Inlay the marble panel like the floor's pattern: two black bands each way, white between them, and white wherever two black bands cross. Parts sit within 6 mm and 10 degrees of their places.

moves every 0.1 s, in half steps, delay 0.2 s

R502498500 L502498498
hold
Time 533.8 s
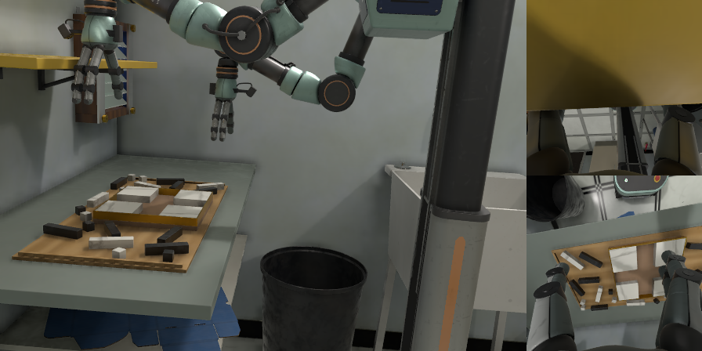C513 R476549582500600500485500401126t500425646i512574647m488574647e550517570 L421521490500600500515500599126t500575645i512426647m488426647e494489473

R502498498
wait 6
Rt500501500i500499500m500499500 L504498500
R506502503t500509500i500491500m500491500 L504498500500500502500
R511508509500502500500t500512500i500488500m500488500 L506498499499500506500
R520516518t500511500i500489500m500489500 L509500495497500510500
R527522525500504500500t500508499i500490499m500490499 L511502493496500514500
R534530536500506502500t500506500i500489500m500489500 L516502486496500518500
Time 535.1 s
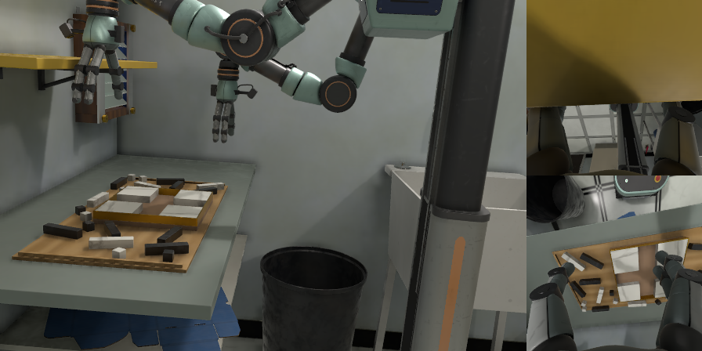C513 R477551583500600500484500401111t500435646i512563647m488563647e551517571 L421521490497600499515501599126t500575645i512426647m488426647e495490474

R543536545500508502500t500506500i500489500m500489500 L523504476494500519500
R554540552500508500500t500506500i500488500m500488500 L528508469494500519500
R560542561500510500500t500507500i500489496m500489496 L533512461494500521500
R561542563500510500500t500508500i500489491m500489491 L537514454494500521500
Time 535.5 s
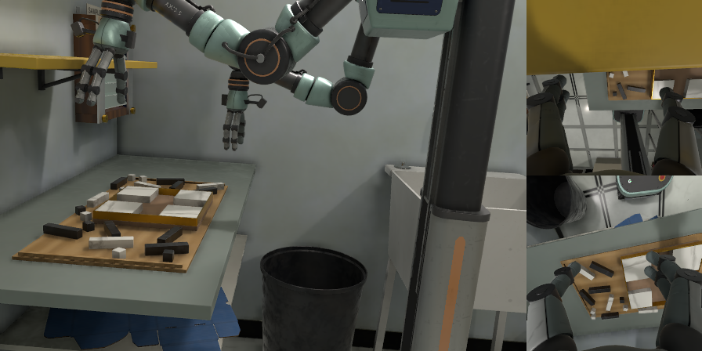C513 R485558592500600500479500402090t500443646i512551647m488551647e560519580 L424522486484599496515507599126t500575645i512426647m488426647e503497475

R560542561500510500500t500508500i500487485m500487485 L542514450496500520500
R554540554500508500500t500509497i500489488m500489488 L538514450496500518500
R547536548500508500500t500509493i500490493m500490493 L536516452494500513500
R538532537500506500500t500509489i500490497m500490497 L527512461497500510500
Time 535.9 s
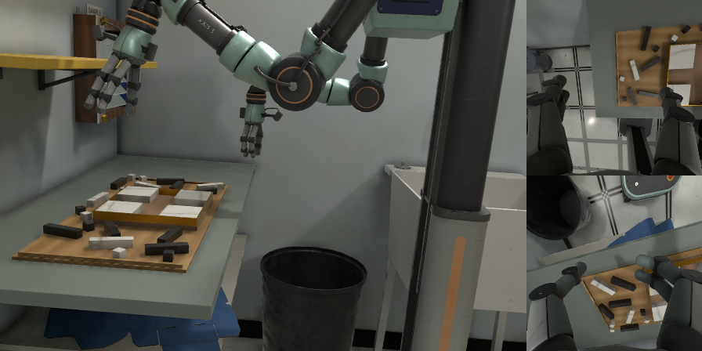C513 R497568606500600500472500404064t500452646i512534635m488534635e575516597 L432525476469595492513513598126t500575645i512426647m488426647e517508472

R527526527502504500500t500512487i500494499m500494499 L517506476499500508500
R520522518502504500500t500511490i500494499m500494499 L510504487
R511514511t500508495i500496500m500496500
R508506505t500506498 L502498498
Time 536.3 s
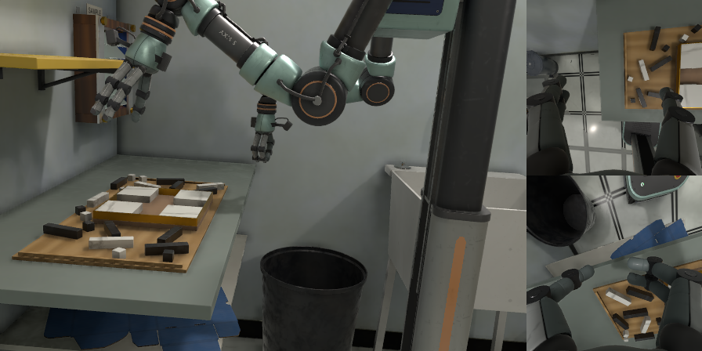C513 R505575614500600500468500405040t500467633i512524631m488524631e583511605 L436528469462592490512515598126t500575645i512426647m488426647e526514467

Rt500505500
R502498498t500504500i500501500m500501500
Rt500504499i500499499m500499499
Rt500503500i500499500m500499500
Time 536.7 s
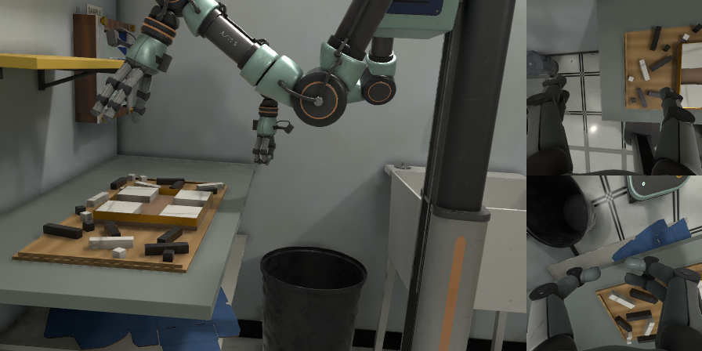C513 R506576615500600500467500405028t500475629i512521631m488521631e585510607 L436528469462592490512516598126t500575645i512426647m488426647e527514467

Rt500501500i500498500m500498500
R502496496t500503499i500496499m500496499 L502498496
Rt500501500i500499500m500499500
Ri500501500m500501500
hold
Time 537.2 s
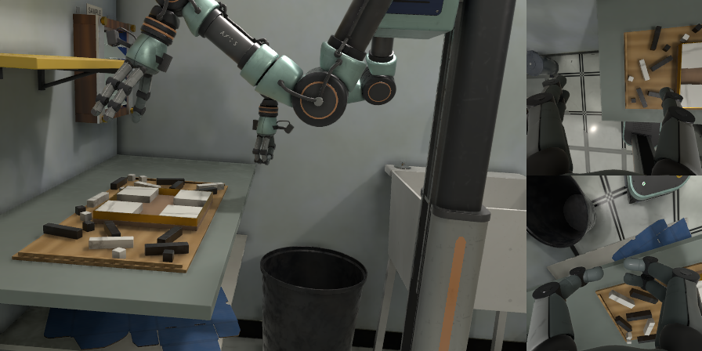C513 R506576615500600500467500405023t500478629i512519630m488519630e585510607 L437528469462592490512516598126t500575645i512426647m488426647e527514467

hold
B501500503
B505499512
B511498526
B516497539
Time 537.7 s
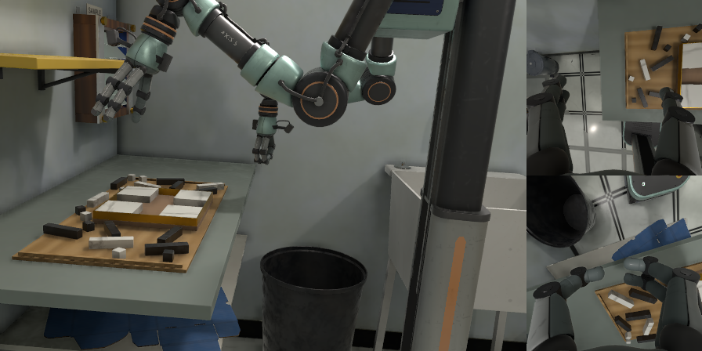C513 R505576614500600500468500405023t500479629i512520630m488520630e584510606 L437528469462592490512516598126t500575645i512426647m488426647e527514466

L496502498 B521497551
B524497559
B528497568
B529496571
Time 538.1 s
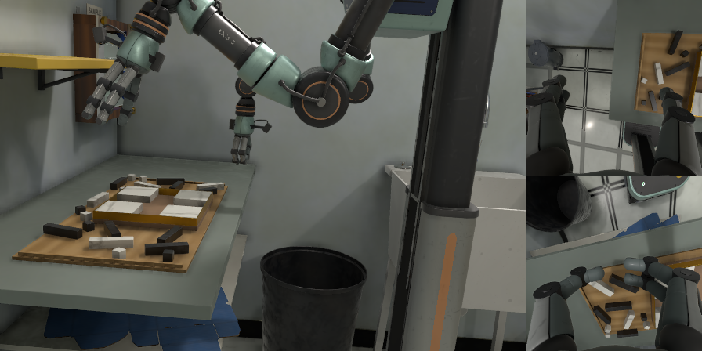C513 R484576606500600500481500402023t500479629i512520630m488520630e567510608 L436528452464592485499516599126t500575645i512426647m488426647e526514463

L504498496500500500500 B530496575
B529496574
B528497569
B526497565
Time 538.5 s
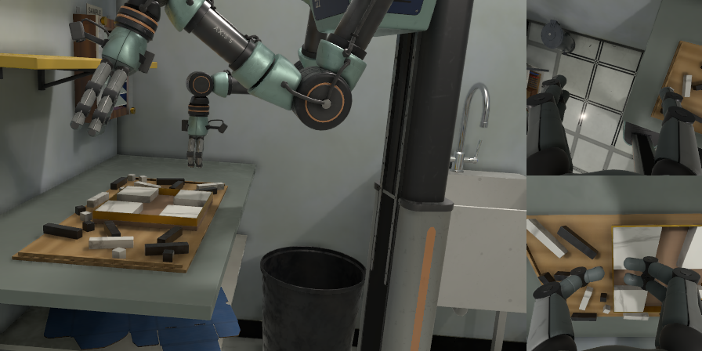C513 R453576585500600500502500400023t500479629i512520630m488520630e534510606 L439528425468592477477516596126t500575645i512426647m488426647e524514455

B522497556
B518497546
B514498535
B508499520
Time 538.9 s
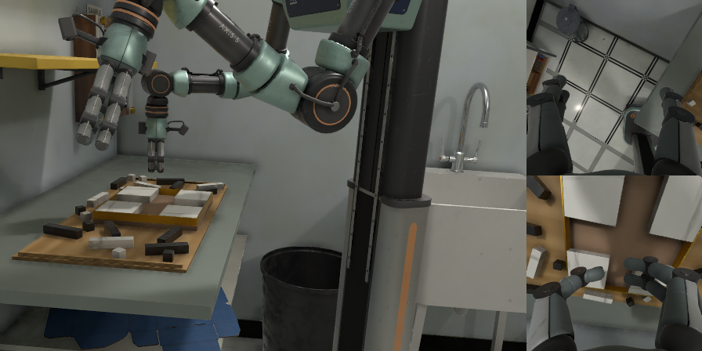C513 R432576565500600500519500402023t500479629i512520630m488520630e505510598 L445528405473592473462516591126t500575645i512426647m488426647e525514448

B503499508
hold
hold
hold
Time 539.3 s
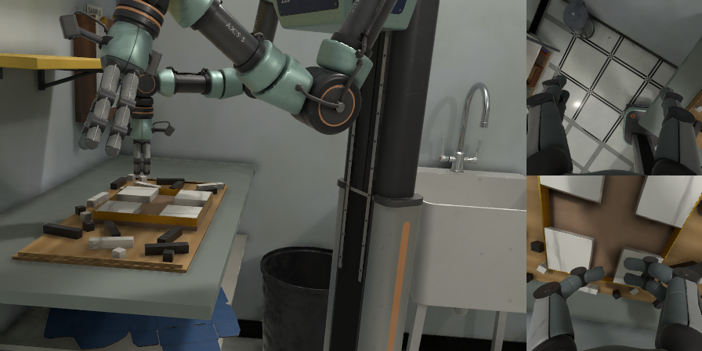C513 R425576556500600500526500403023t500479629i512520630m488520630e495510594 L449528396474592471455516588126t500575645i512426647m488426647e526514445

hold
hold
hold
hold
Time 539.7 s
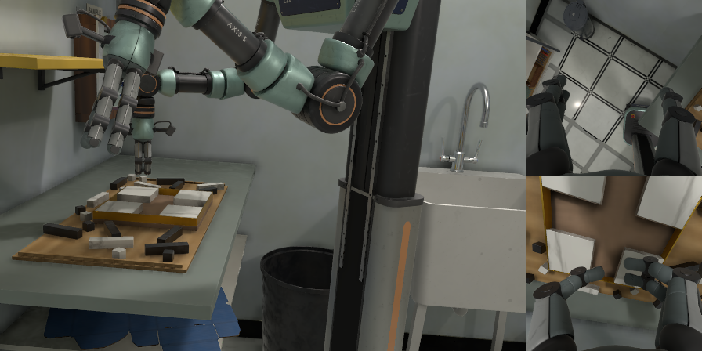C513 R425576556500600500526500403023t500479629i512520630m488520630e495510594 L449528397474592470455516588126t500575645i512426647m488426647e525514445

hold
hold
R502500500 L502500500
R502508498e498512498 L502510498e498510498
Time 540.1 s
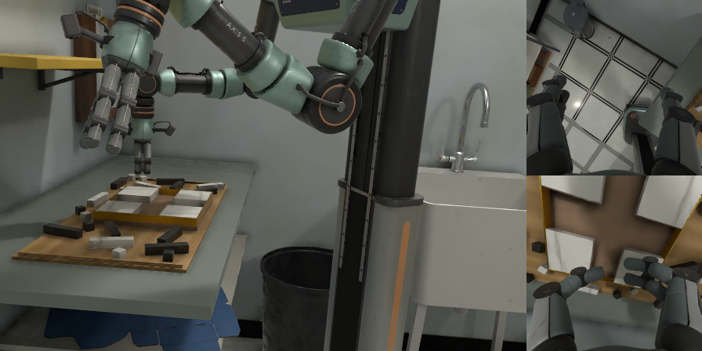C513 R425576556500600500526500403023t500479629i512520630m488520630e495510594 L449528397474592470455516588126t500575645i512426647m488426647e525514445

R502520498e498524498 L502522498e498522498
R502524500e498528500 L502526500e498528500
R502518500e498520500 L502516500e498520500
hold
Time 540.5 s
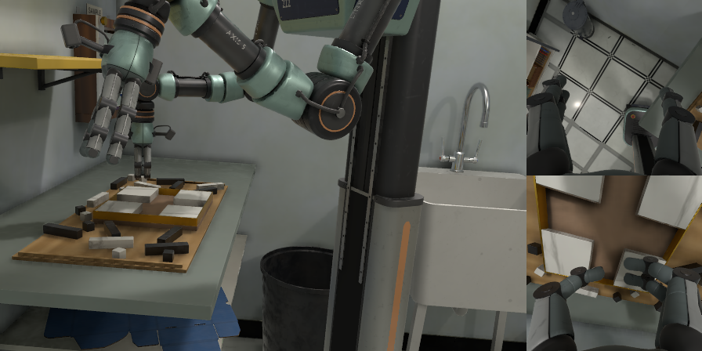C513 R425579556500600500526500403023t500479629i512520630m488520630e495513593 L449531397475592471455516588126t500575645i512426647m488426647e525517445

hold
hold
hold
hold
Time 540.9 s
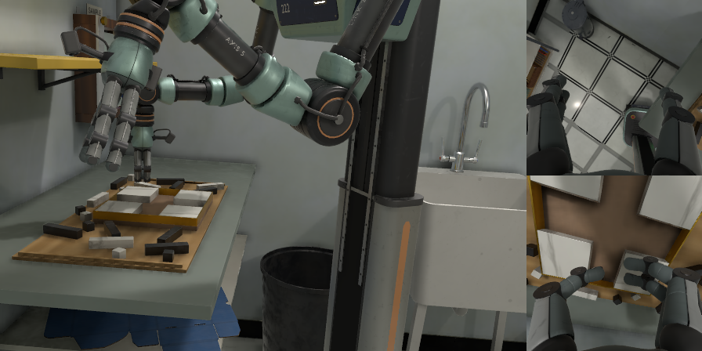C513 R425581556500600500526500403023t500479629i512520630m488520630e495515594 L449533397474592470455516588126t500575645i512426647m488426647e525519445

R501498510
R503500525
R505504547
R507506567
R508508587
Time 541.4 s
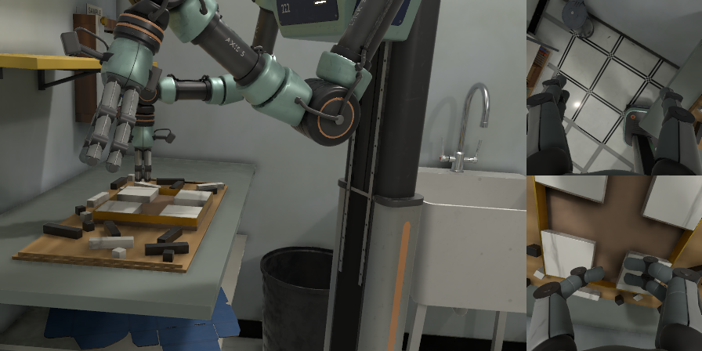C513 R425581558500600500526500403023t500479629i512520630m488520630e494514596 L449533397474592471455516588126t500575645i512426647m488426647e525519445

R509510602
R506510607
R506510607
R508512606
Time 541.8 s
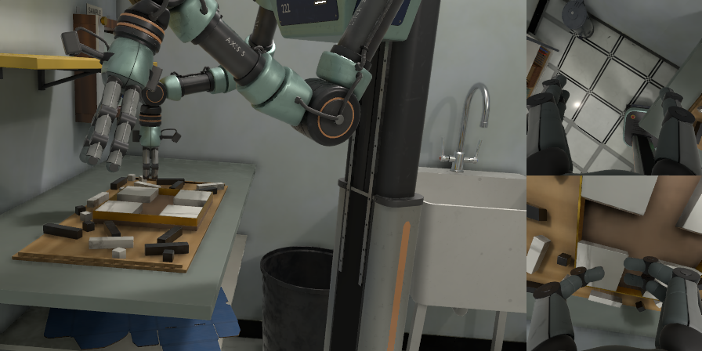C513 R426583574500600500526500403023t500479629i512520630m488520630e493501612 L449533397474592471455516588126t500575645i512426647m488426647e525519445

R508512606
R508510606
R508510610
R508512608
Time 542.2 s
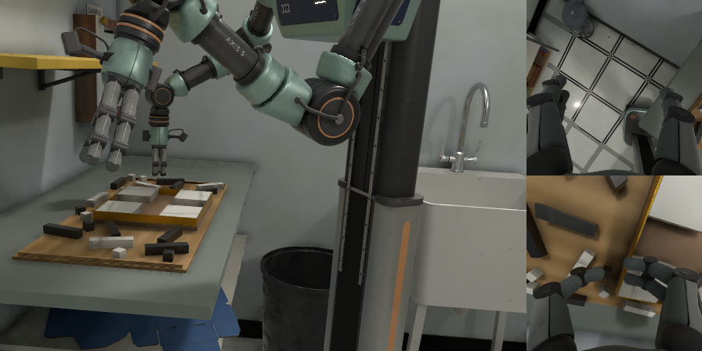C513 R427587600500600500526500403023t500479629i512520630m488520630e490486624 L449533397474592470455516588126t500575645i512426647m488426647e525519445

R508512604500502500500
R508518591
R508526575
R507526549
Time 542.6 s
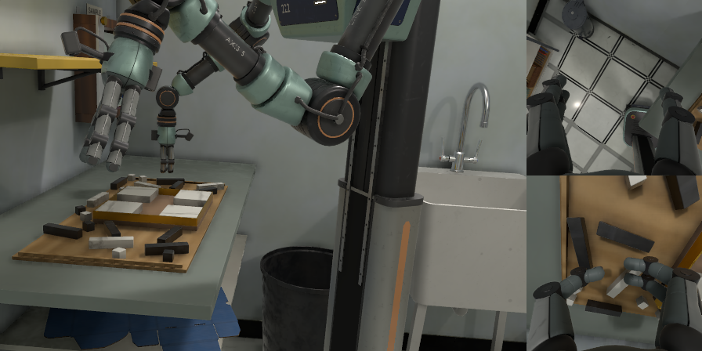C513 R428590624500600500525500403023t500479629i512520630m488520630e488479627 L449533397474592470455516588126t500575645i512426647m488426647e525519445

R505520529
R504510515
hold
R502498498
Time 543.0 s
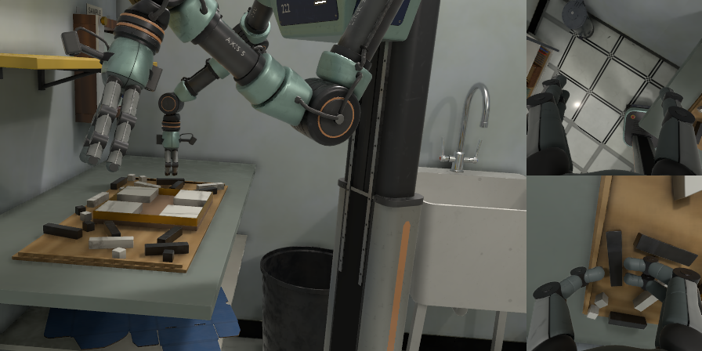C513 R428595636500600499525499403023t500479629i512520630m488520630e488485623 L449533397474592470455516588126t500575645i512426647m488426647e525519445

hold
hold
R503500492
R503504488
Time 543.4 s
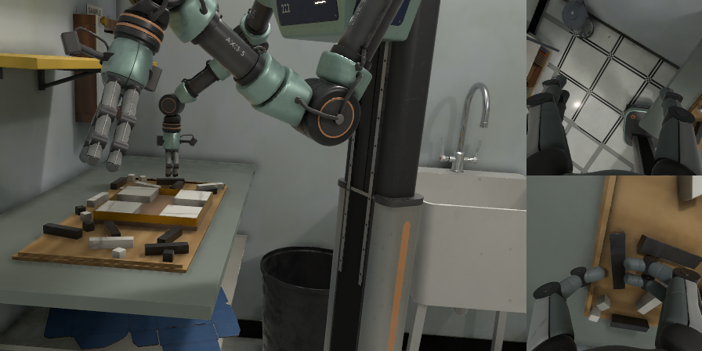C513 R429596637500600500525500403023t500479629i512520630m488520630e488486623 L449533397474592470455516588126t500575645i512426647m488426647e525519445

R503508490
R503510494
R502508498
R502506500
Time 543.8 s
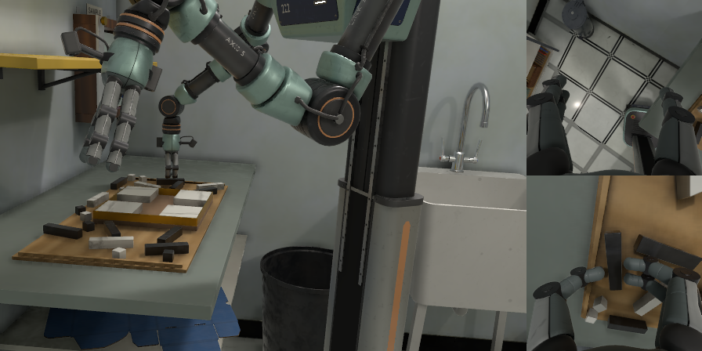C513 R429597635500600500525500403023t500479629i512520630m488520630e488487622 L449533397474592470455516588126t500575645i512426647m488426647e525519445

hold
hold
Rt500504500i500496500m500496500
Rt500505500
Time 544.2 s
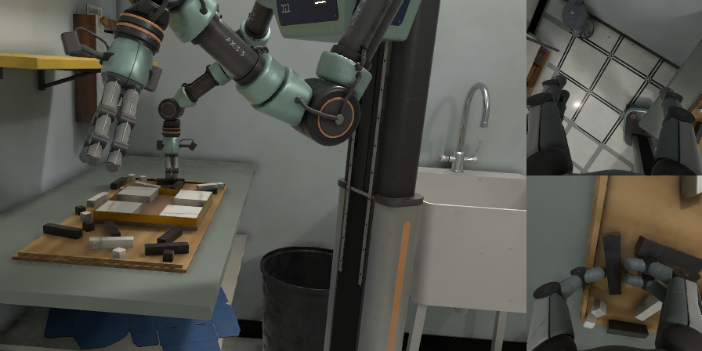C513 R429599635500600500525500403023t500479629i512520630m488520630e488490621 L449533397474592470455516588126t500575645i512426647m488426647e525519445

Ri500496500m500496500
Rt500503500i500495500m500495500
Rt500503500
Rt500498500i500501500m500501500
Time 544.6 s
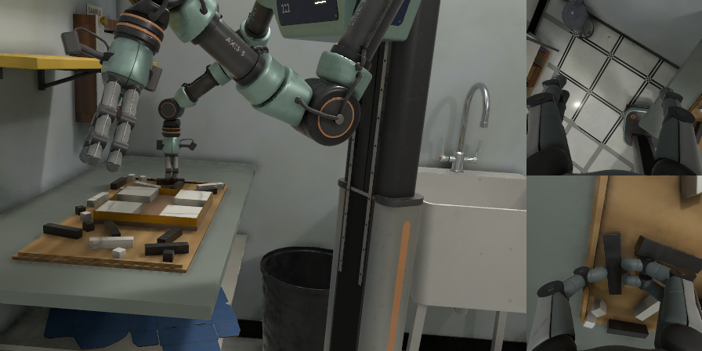C513 R429599635500600500525500403016t500483629i512516630m488516630e488490621 L449533397474592470455516588126t500575645i512426647m488426647e525519445

Rt500502498i500498499m500498499
hold
R502496500t500504498i500497499m500496499
R502486500i500496499
R502472498500500502500t500505498i500496498m500496498
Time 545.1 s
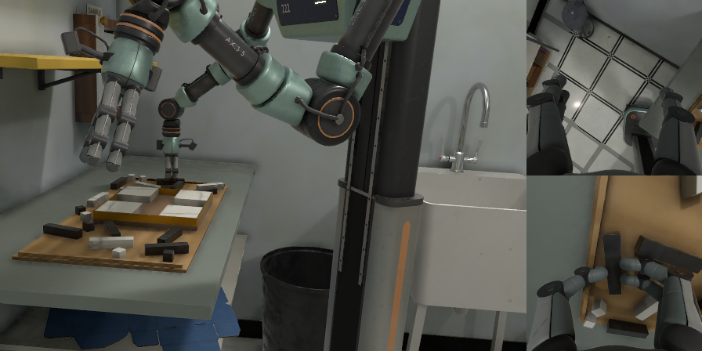C513 R429599635500600500525500403014t500483629i512515630m488515630e488490621 L449533397474592470455516588126t500575645i512426647m488426647e525519445

R504456498500506502500i500495498m500495498
R503446494500514500500t500506497
R503448488500526500500t500507496i500494497m500494497
R504458484500534500500
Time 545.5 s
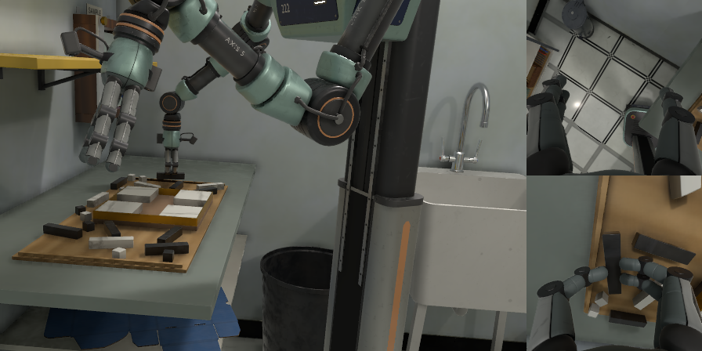C513 R429593635499600500522500402014t500483630i512514631m488514631e488483625 L449533397474592470455516588126t500575645i512426647m488426647e525519445

R503474476498538500500t500508496i500493497m500493497
R503490472498538500500
R504496468500540500500t500510495
R504498464500538500500
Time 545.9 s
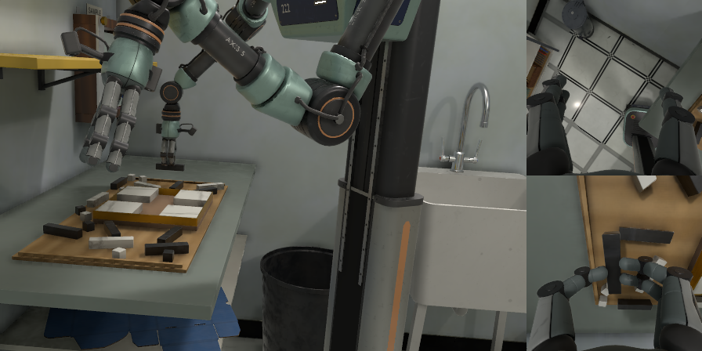C513 R429586631500600500497500400014t500483630i512514631m488514631e485470630 L449533397474592470455516588126t500575645i512426647m488426647e525519445

R505498456500538500500t500511493i500492496m500492496
R504496450500540500500
R504496446500538500500
R505496442500538500500
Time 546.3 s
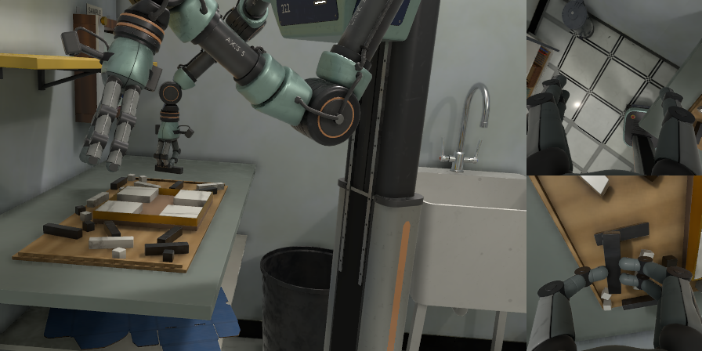C513 R429586623500600500468500405013t500483630i512514631m488514631e485471630 L449533397474592470455516588126t500575645i512426647m488426647e525519445

R505498436500540500500
R504498432498540500500
R504496428498538502500
R506496428500538502500
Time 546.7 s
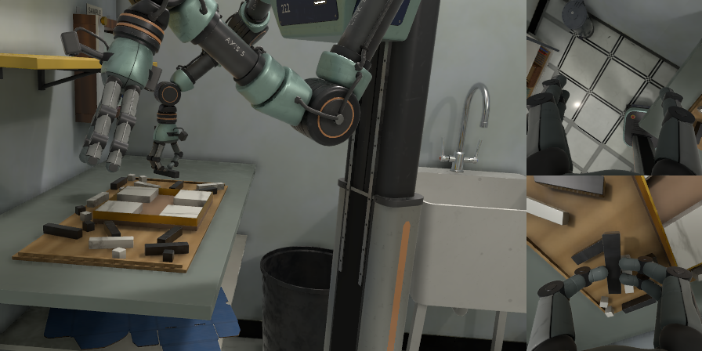C513 R430586612500600500445500416013t500483630i512514631m488514631e487475629 L449533397474592470455516588126t500575645i512426647m488426647e525519445

R505498434500540500500
R505498440500540500500
R504498444500538500500
R504498450500538500500
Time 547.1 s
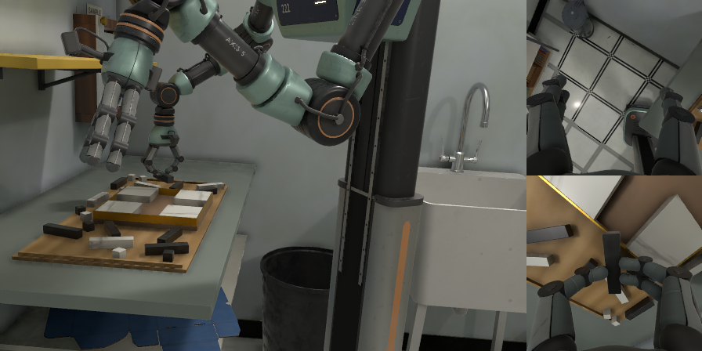C513 R430586595500600500421500439013t500483630i512514631m488514631e491484625 L449533397474592470455516588126t500575645i512426647m488426647e525519445

R503496456500538500500
R504496460500538500500
R504498466500538500500t500512492i500491495m500491495
R503500472500538500500
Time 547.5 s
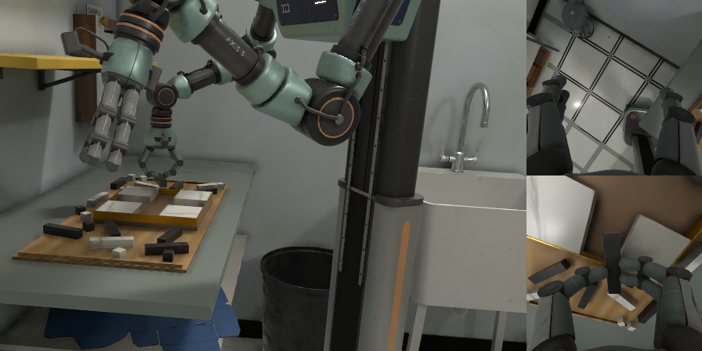C513 R430586585500600500407500464013t500483630i512514631m488514631e494493620 L449533397474592470455516588126t500575645i512426647m488426647e525519445

R503504476498538500500
R504508482500536500500
R503512488500530500500
R503510492500520502500
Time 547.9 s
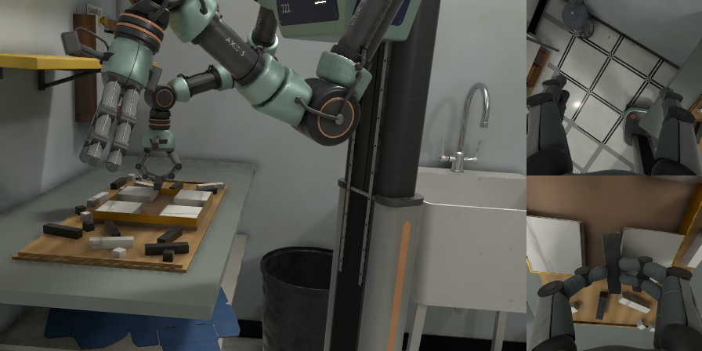C513 R431587579500600500400500492013t500483630i512514631m488514631e496499615 L449533397474592470455516588126t500575645i512426647m488426647e525519445

R502504496500510502500
hold
hold
R502500500
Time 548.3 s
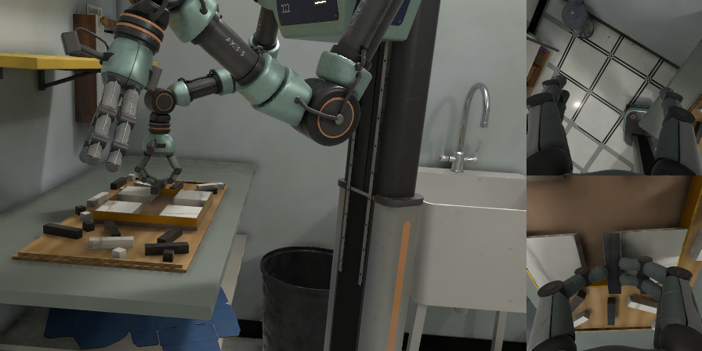C513 R431589578499600500400499505013t500483630i512514631m488514631e497502612 L449533397474592470455516588126t500575645i512426647m488426647e525519445

R504504502
R504512500
R502518500
R500518500
R500516502
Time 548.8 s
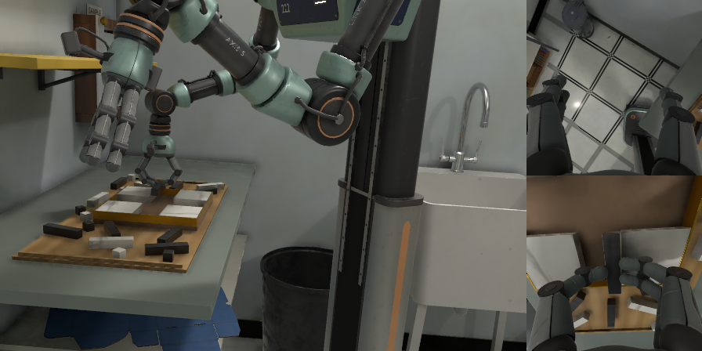C513 R431590578499600500400499505013t500483630i512514631m488514631e498503612 L449533397474592470455516588126t500575645i512426647m488426647e525519445

R500508502
R500504502t500509494i500493497m500493497
Rt500503498i500498499m500498499
Rt500499500i500501500m500501500
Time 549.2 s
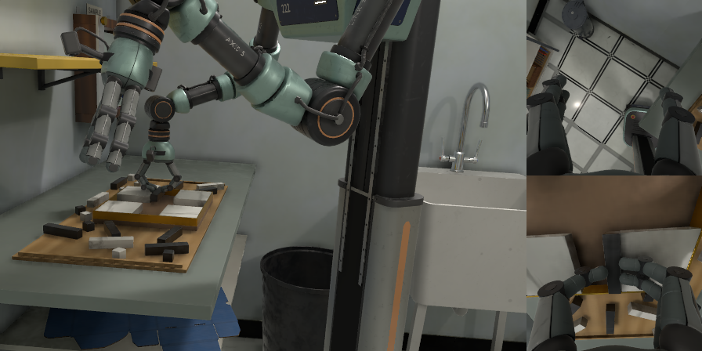C513 R430594578499600500400499505013t500483630i512514631m488514631e498505609 L449533397474592470455516588126t500575645i512426647m488426647e525519445

Rt500498500i500502500m500502500
Rt500496500i500504500m500504500
Rt500495500i500506500m500506500
Rt500497500i500504500
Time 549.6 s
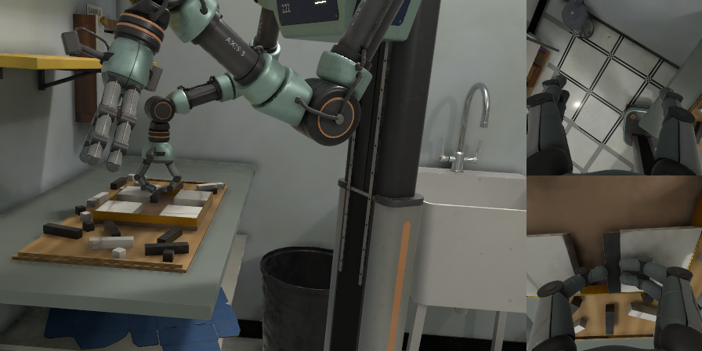C513 R430594579499600500400499505015t500482630i512515631m488515631e498505609 L449533397474592470455516588126t500575645i512426647m488426647e525519445

hold
Rm500501500
hold
R502496498t500502499i500499499m500498499
R498490498
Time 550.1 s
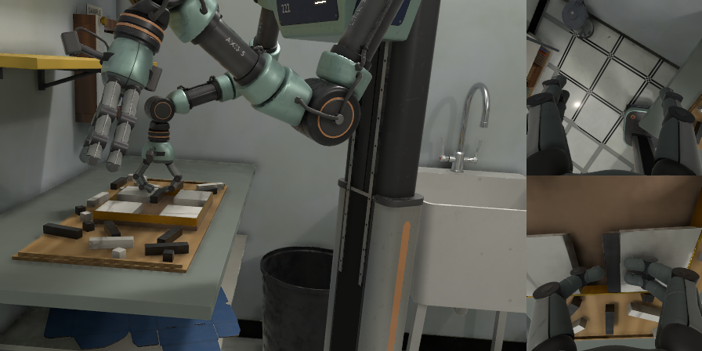C513 R430594579499600500400499505024t500478630i512520631m488520631e498505609 L449533397474592470455516588126t500575645i512426647m488426647e525519445

R490486497i500499500
R470482495500502498500t500501500m500499500
R451480492
R427486486500504500500
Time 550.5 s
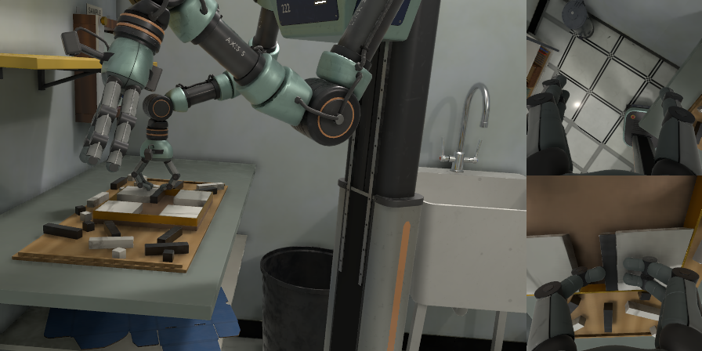C513 R428593578500600500400500505021t500480629i512519631m488519630e497505609 L449533397474592470455516588126t500575645i512426647m488426647e525519445

R409494484500508502500
R401496483502508500500
R399498483502508500500
R409506484500506502500
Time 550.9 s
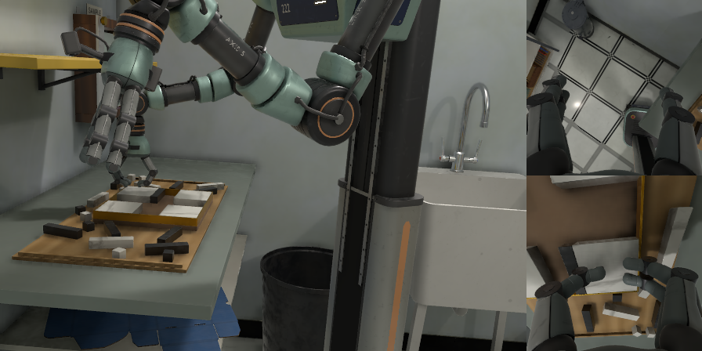C513 R411591576500600500400500509021t500480629i512519631m488518630e486509600 L449533397474592470455516588126t500575645i512426647m488426647e525519445

R427514486500506502500
R453516491
R474514495
R492508497
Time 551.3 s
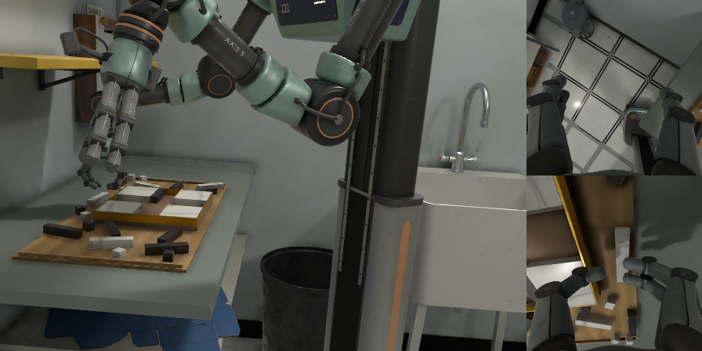C513 R392593572500600500401500514021t500480629i512519631m488518630e469511584 L449533397475592470455516588126t500575645i512426647m488426647e525519445

R500500500
hold
hold
R502506498
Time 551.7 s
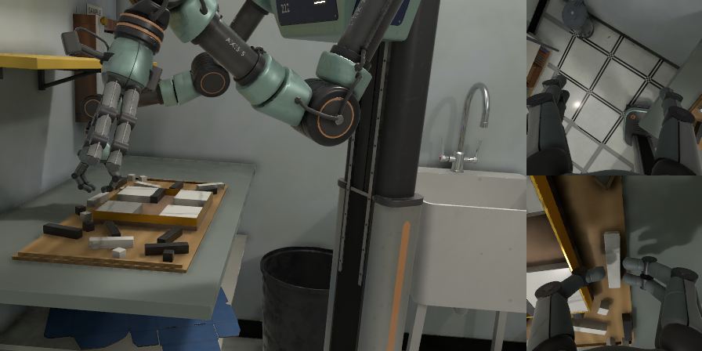C513 R390595572500600500401500514021t500480629i512519631m488518630e465510580 L449533397474592470455516588126t500575645i512426647m488426647e525519445

R502514498
R502516500
R504514500
R504508500
